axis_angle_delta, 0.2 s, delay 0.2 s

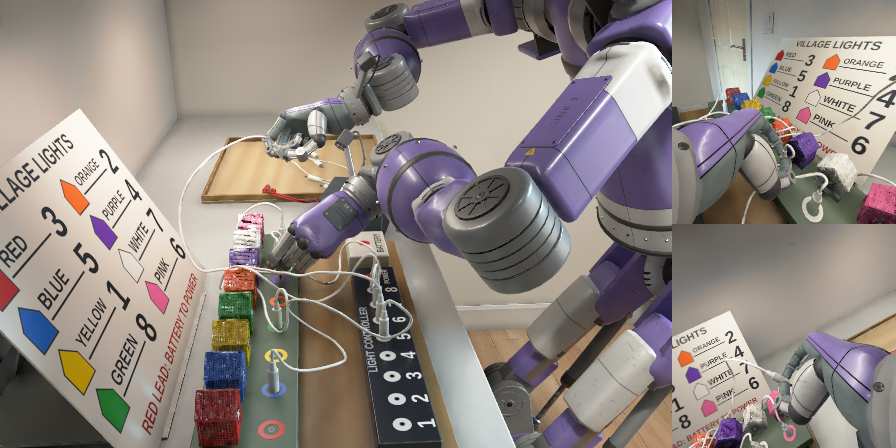R 506 -44 163, 48 66 -58, 81 -59 0, 0, tips 18 36 105, 19 55 107, 7 45 62, -11 43 55. L 511 113 66, 62 -22 -75, -44 -89 -11, 0, tips 20 -35 107, 19 -56 109, 7 -45 62, -10 -43 56. Base. Camera 464 893 465, -4 -92 -40, -100 5 -1

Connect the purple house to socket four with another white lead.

right position: 0.0 0.0 0.0; thumb: 0.2 1.8 -1.0; index: 0.5 -1.9 -1.6; middle: 0.0 0.0 0.0; ring: 0.0 0.0 0.0
left position: -0.1 0.0 -1.2; rotation: -0.01 0.98 -0.20 0.2; gripper: 0.0; thumb: 0.0 -2.1 -1.4; index: 0.5 2.1 -1.6; middle: 0.0 0.0 0.1; ring: 0.0 0.0 0.0
base: 0.0 0.0 0.0
